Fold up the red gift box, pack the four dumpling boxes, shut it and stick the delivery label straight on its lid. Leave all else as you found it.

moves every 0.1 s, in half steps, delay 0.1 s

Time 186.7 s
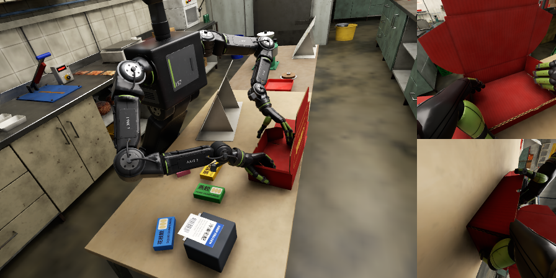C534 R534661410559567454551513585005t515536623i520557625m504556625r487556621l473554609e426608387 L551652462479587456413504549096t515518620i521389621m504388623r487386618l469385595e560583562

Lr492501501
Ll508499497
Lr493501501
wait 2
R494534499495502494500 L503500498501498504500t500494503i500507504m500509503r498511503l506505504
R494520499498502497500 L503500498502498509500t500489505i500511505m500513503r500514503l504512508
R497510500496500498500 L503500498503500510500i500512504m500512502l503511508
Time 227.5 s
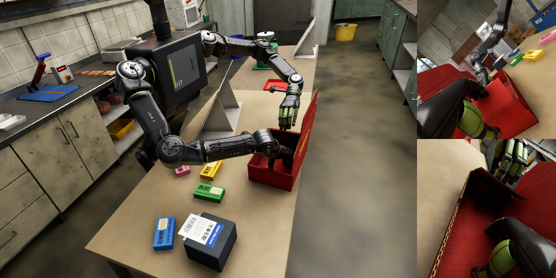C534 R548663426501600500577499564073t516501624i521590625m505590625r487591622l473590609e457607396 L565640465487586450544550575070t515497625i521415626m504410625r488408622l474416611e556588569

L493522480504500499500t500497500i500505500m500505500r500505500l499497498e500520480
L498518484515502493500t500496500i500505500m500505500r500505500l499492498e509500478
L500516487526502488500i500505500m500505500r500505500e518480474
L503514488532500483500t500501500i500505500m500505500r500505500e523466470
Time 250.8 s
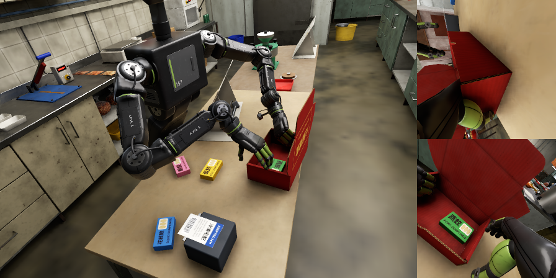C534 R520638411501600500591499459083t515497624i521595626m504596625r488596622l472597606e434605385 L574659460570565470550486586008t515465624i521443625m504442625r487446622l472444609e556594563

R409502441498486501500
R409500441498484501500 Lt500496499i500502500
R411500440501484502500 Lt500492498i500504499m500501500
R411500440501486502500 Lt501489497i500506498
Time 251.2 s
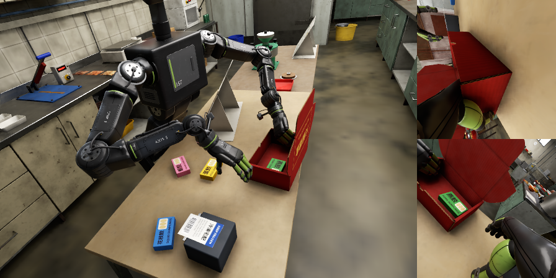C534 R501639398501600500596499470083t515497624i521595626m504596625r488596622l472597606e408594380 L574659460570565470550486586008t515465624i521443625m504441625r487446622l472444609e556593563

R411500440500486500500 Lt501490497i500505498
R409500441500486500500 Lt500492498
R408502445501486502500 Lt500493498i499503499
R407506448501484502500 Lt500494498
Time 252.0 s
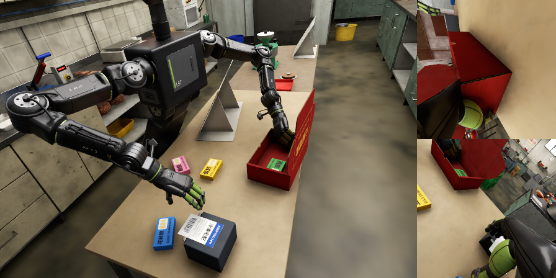C534 R461641374500600500600500491083t515497624i521596626m504596625r488596622l472597606e374555388 L574659460570565470550486586008t515465624i521443625m504442625r487446622l472444609e556593563

R412508464500486500500e463486534 Lt500497499i500501499
R416506466500486500500 Lt500498499
R449504479
R482502496 Lt500496499i499502499
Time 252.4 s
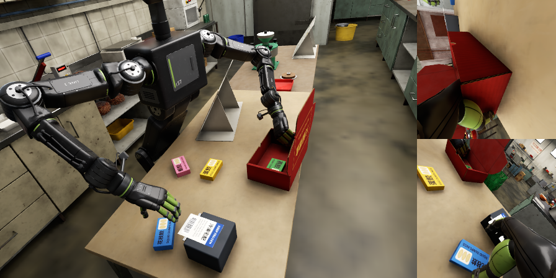C534 R442643366501600500600499500083t515497624i521596626m504596625r488596622l472597606e367550395 L574659460570565470550486586009t515466624i521443625m504441625r487446622l472444609e556593563

R500498503 Lt500492498i499504499m500501500
Lt501489497i499505498
Lr500502499
Lt500491498i500505499
R502498503 Lt500492498i500504499
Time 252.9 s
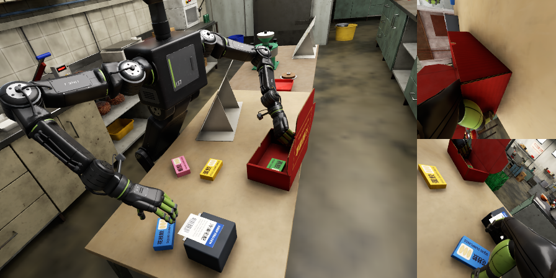C534 R442643366500600500600500500083t515497624i521596626m504596625r488596622l472597606e367550395 L574659460570565470550486586007t515464624i520443625m504442625r487446622l472444609e556593563

R505498504 Lt500493498
Lt500495498i500502499
Lt500496499m500499500r501501499
Lt500497499i500501500
Lt500496499i500502500
R501516502500498500500t500512500i500490500m500488500r500489500l501490503 Lt500495499
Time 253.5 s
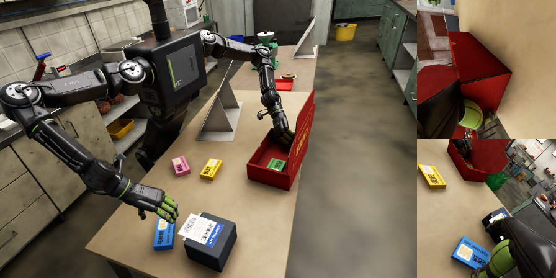C534 R442643366500600500600500500083t515497624i521596626m504596625r488596622l472597606e367550395 L574659460570565470550486586008t515465624i521443625m504441625r488446622l472444609e556593563

R505548496500496500500
R505568494500496500500t500512500i500491500m500488500r500489500 Li500502499r500501500
R505568496t500511500i500491500m500494500r500490500l500493501 L500508503t500496499
R503556500t500504500i500491500m500495500r500495500l500494500 Lt500497499i500501499r499500500
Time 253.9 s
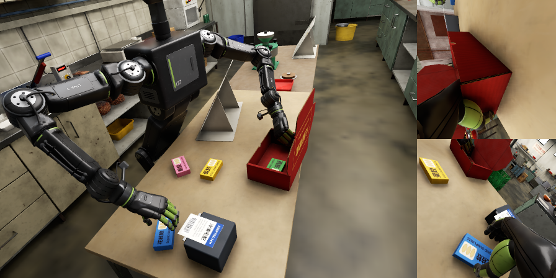C534 R443652366500600501600500503061t515509624i521586626m504584625r488585622l473588609e370555392 L574659460570565470550486586008t515465624i521443625m504441625r488446621l472444609e556593563

R501542502t500503500i500497500m500495500r500495500 Lr500501500
R500528503t500498500i500497499l500496500
R501516502500498500500t501509499i499495499m500499499r500499500l500495500 Lt500495499i500503500
Rt501512499i499494499 Lt500493498i500504499m500501500
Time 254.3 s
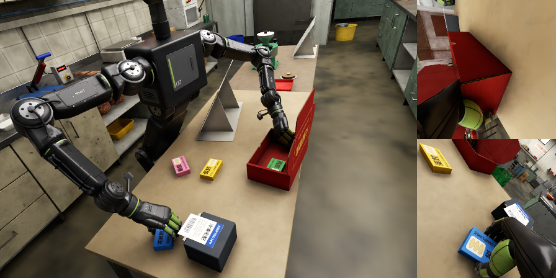C534 R443662365500600500600500503055t515510624i521580626m504580626r488580622l473581609e373560388 L574659460570565470550486586008t515465624i521443625m504441625r487446622l472444609e556593563

Rt501514499m500499499r500499500
Rt500514499i500494500m500498500l500498500 Li500503499
Rt500514499i500493499m500497500 Lt500495499i500502499
Rt500515499i500492499m500496500r500498499l500499500 Lt500496499m500499500
Rt500516498i500491499 Lt500497499
Rt500518498i500491499r500497499 Li500502500
hold
Rt500520498i500489499m500496499 Lt500494499i500503499
Rt501521497m500495499l500499500
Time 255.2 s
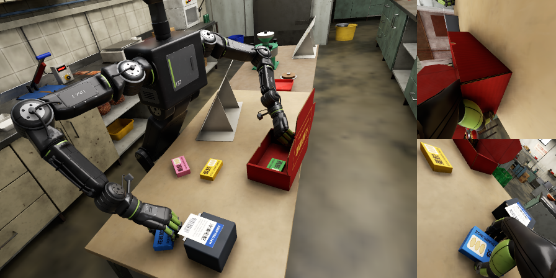C534 R443662365500600500600500504053t515511624i521579625m504580625r488579621l473577609e374561388 L574659460570565470550486586008t515465624i521443625m504441625r488446622l472444609e556593563

Lt500495499
Li500502499
Lt500496499i500501500
R501496502 Lt500497499
R501488502
R501474502t500522497i499488499 Lt500498499
R500458503
R501438504 Lt500497499
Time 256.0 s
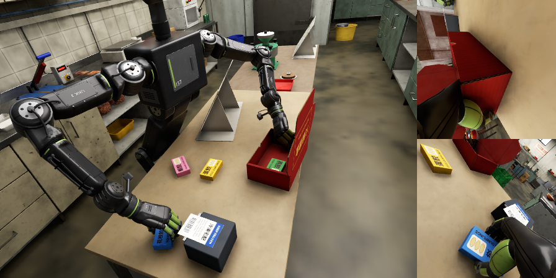C534 R443660365500600500600500504053t516512624i521580626m504580625r487579621l473577609e373559389 L574659460570565470550486586009t515466624i521443625m504441625r488446622l472444609e556593563

R501418502 Lt500495499i499502499
R509408506500502500500 Lt500494499i499503499
R523410513 Lm500501500
R545430523500506500500t499521497i500488498m501495499l500499500 Lt500494498
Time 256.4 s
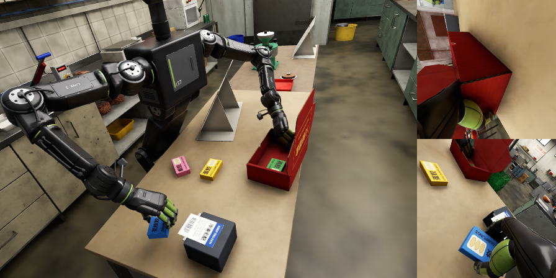C534 R443644366500600500600500503053t516512624i521580626m503580625r487579621l473577609e368552394 L574659460570565470550486586008t515465624i521443625m504441625r488446622l472444609e556593563

R572460535500512500500
R590484545500514500500 Lt500496499i500502499m500499500
R595494548500516500500 Lt500497499
R595496548502516499500
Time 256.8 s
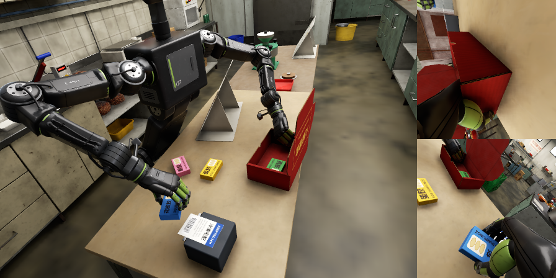C534 R457634372500600500600500496053t515512624i521579625m504580625r487579621l473577609e370550392 L574659460570565470550486586008t515465624i521443625m504442625r488446622l472444609e556593563

R595496548502516499500 Lt500495499
R592496551499516498500 Lt500493498i500503499m500501500
R591494554499516498500 Lt501492498i500504499
R590494555499516498500
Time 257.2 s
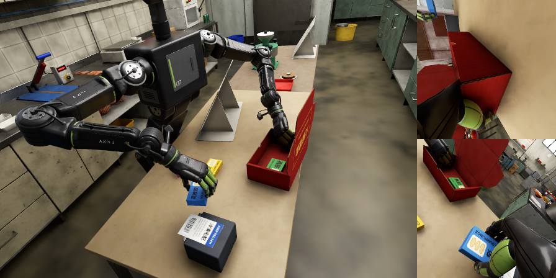C534 R478634383500600501599500485053t515512624i521579625m504580625r487579621l473577609e380566384 L574659460570565470550486586008t515465624i521443625m504441625r488446622l472444609e556593563

R588496559499516498500 Lr500501499
R586496560500516500500 Lt500494499i500503499
R586496560500516500500 Lt500495499
R586498560500514500500 Lt500496499i500502499
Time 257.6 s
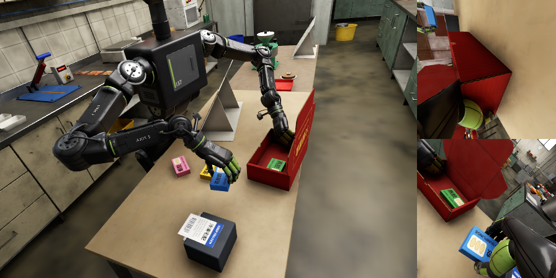C534 R497634395500600500596500473053t515512624i521579625m504580625r487579621l473577609e400586379 L574659460570565470550486586007t515465624i521443625m504442625r487446622l472444609e556593563

R586498560500514500500 Lt500497499m500499500
R587496557500514500500e623546519 Lt500498499i500501500r500501500
R587496557499514498500e621534526 Lr501500500
R588496556499514498500e618528536 Lt500496499r500501500
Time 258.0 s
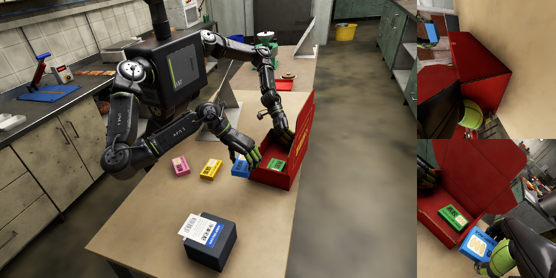C534 R514634406500600501593500464053t515512624i521579625m504580625r487579621l473577609e426600382 L574659460570565470550486586008t515465624i521443625m504441625r487446621l472444609e556593563

R588496556500514500500e614520544 Lt500494499i500503499
R588496556500514500500e609512550 Lm500501500
R587498554499516498500e602504555
R567498542499512498500 Lt500496499i500502499
